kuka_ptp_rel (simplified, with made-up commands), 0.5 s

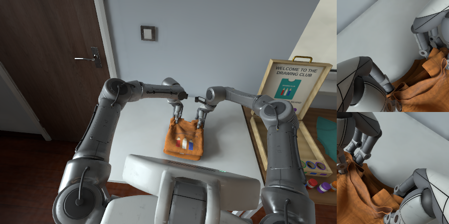R joints 93 34 -112 55 -53 56 -158, 704 -75 68, -53 8 -84, 84 15 -51, 3, tips 17 41 134, 26 60 136, 7 61 136, -11 54 131. L joints 94 30 -102 68 114 -56 38, 719 48 69, -54 -5 -84, -82 26 51, 1, tips 17 -42 134, 20 -59 136, 6 -59 135, -12 -53 132. Torso joints 632. Base. Camera -30 19 863, 71 8 -70, 15 -99 4

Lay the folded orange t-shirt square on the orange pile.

R: PTP_REL {A1 1.89, A2 2.01, A3 -1.16, A4 5.95, A5 -5.18, A6 -8.21, A7 4.92}
R: GRIP(53.7)
R: SET_thumb({thumb_x -6.7, thumb_y -51.8, thumb_z 11.7})
R: SET_index({index_x 2.8, index_y 40.5, index_z 6.4})
R: SET_middle({middle_x 0.7, middle_y 32.3, middle_z 3.7})
R: SET_ring({ring_x 0.0, ring_y 28.8, ring_z 0.2})
L: PTP_REL {A1 1.87, A2 2.58, A3 -3.64, A4 7.65, A5 -6.93, A6 9.00, A7 7.50}
L: GRIP(52.5)
L: SET_thumb({thumb_x -6.9, thumb_y 51.5, thumb_z 10.9})
L: SET_index({index_x 3.0, index_y -43.9, index_z 6.3})
L: SET_middle({middle_x 0.8, middle_y -31.5, middle_z 3.2})
L: SET_ring({ring_x -0.1, ring_y -29.7, ring_z -1.0})
